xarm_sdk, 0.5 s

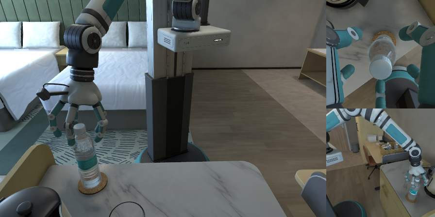R 511 -580 1019, 17 -22 -96, -87 43 -25, 96, tips 0 -56 147, 53 -17 146, 33 45 147, -33 45 147, -53 -17 147. Camera 1043 -572 1362, -79 37 -48, 42 91 0
arm.set_servo_cartesian([511.2, -579.9, 1019.0, -165.2, -6.7, -118.1])
arm.set_gripper_position(514)
arm.move_thumb(0.0, -55.7, 146.7)
arm.move_index(52.7, -17.0, 146.5)
arm.move_middle(32.8, 45.1, 146.7)
arm.move_ring(-32.9, 45.1, 146.8)
arm.move_little(-53.1, -16.9, 146.5)

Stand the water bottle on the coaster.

arm.set_servo_cartesian([501.0, -567.0, 1112.9, -165.2, -6.8, -118.2])
arm.set_gripper_position(515)
arm.move_thumb(0.0, -56.6, 146.5)
arm.move_index(53.0, -17.0, 146.5)
arm.move_middle(33.1, 45.1, 146.9)
arm.move_ring(-33.2, 45.3, 146.9)
arm.move_little(-53.6, -17.0, 146.7)
